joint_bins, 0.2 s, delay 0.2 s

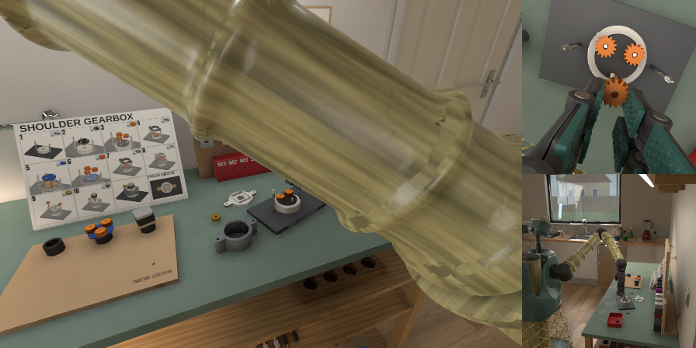R joints 123 16 -96 130 -113 68 -77, 143 -699 943, 0 0 -100, -91 -42 0, 20. Torso joints 526. Camera 366 -162 1263, -20 -86 -47, -97 24 -3

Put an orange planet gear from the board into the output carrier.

128 129 130 129 130 127 127 22 128
